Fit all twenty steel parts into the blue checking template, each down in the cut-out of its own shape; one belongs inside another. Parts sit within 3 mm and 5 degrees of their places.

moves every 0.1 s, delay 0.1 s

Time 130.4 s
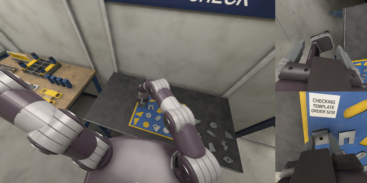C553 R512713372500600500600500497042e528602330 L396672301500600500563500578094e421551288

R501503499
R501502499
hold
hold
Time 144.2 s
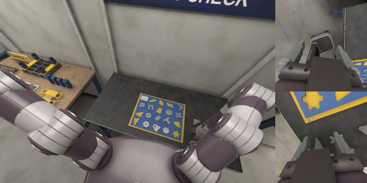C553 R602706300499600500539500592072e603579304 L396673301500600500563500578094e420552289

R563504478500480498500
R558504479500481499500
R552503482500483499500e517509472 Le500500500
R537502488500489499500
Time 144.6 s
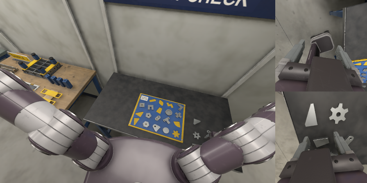C553 R627708291499600499512501599072e617581289 L396673302500600500563500578094e420552289

R521500493500494499500
R508500496
R503499499500499499500
hold
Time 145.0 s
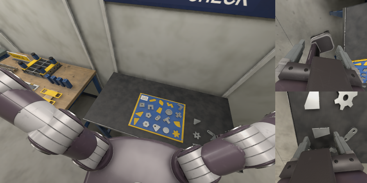C553 R635708289500600500504500600072e620583283 L396672302500600500563500578094e420551289

hold
hold
hold
R499500500
R499500501
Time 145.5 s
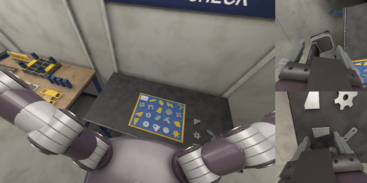C553 R635708289500600500503500600072e620583283 L396672302500600500563500578094e420551289

hold
hold
hold
R498506499
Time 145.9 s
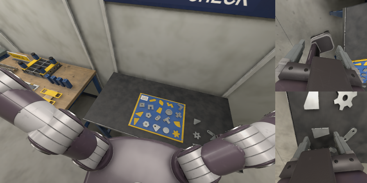C553 R635708289500600500504500600072e619583283 L396672301500600500563500578094e420551289

R497512499500499500500
R497516500
R498517500
R499513500
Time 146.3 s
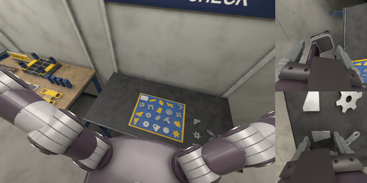C553 R634713289500600500503500600072e621587284 L396672302500600500563500578094e420551289

R500507500
hold
hold
R499499499500500500474
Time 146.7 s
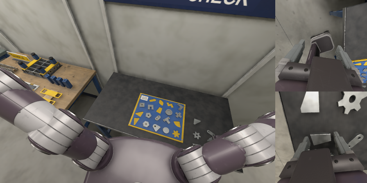C553 R634716289500600500503500600072e621591284 L396672301500600500563500578094e420551289

hold
hold
hold
hold
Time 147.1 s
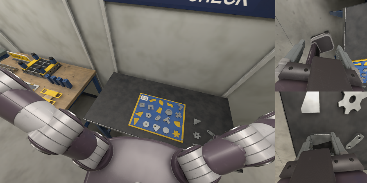C553 R634716289500600500503500600055e622591284 L396672302500600500563500578094e420551289

hold
R500494500
R500488500
R498482502
R494478505500501500500
R482477515500503500500
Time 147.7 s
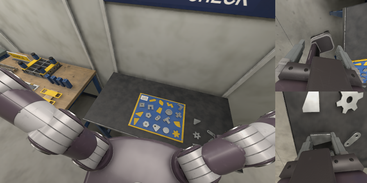C553 R633712289500600500503500600055e620587284 L396672301500600500563500578094e420551289

R470481526500505500500
R459487536500507500500
R451493542500509501500e471491542 Le501500500
R447496544500509501500
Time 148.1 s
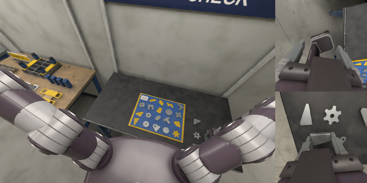C553 R622705299500600500510500600055e611579293 L396672302500600500563500578094e420551289

R447497544500509500500
R448497545500509500500
R449497546500509501500
R450497547501510501500
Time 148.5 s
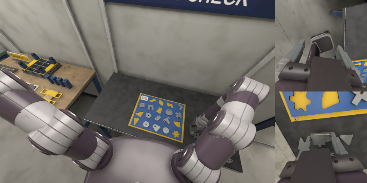C553 R600704317500600500523500597055e595577312 L396673301500600500563500578094e420552289

R450498547501510501500
R449499548500509501500
R449500548500509501500
R449501548500509500500
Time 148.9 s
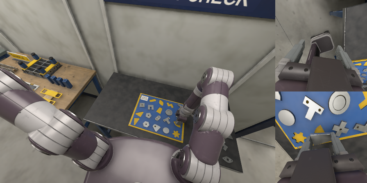C553 R578704335499600500536500593055e575578325 L396673301500600500563500578094e421552289

R449502546501509500500
R451503541501509501500
R457503536501508501500
R470502525501505501500
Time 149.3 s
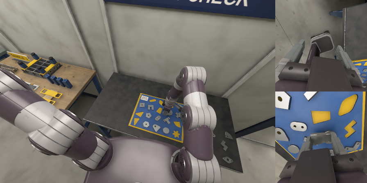C553 R558705354501600499548500588055e557582331 L396673301500600500563500578094e421552288

R483500514501503501500
R494500506
R499499501
hold
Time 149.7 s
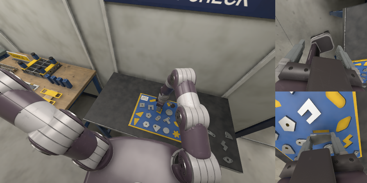C553 R549706362500600500553500585055e550586332 L396673301500600500563500578094e421552288

hold
hold
hold
R502499499
hold
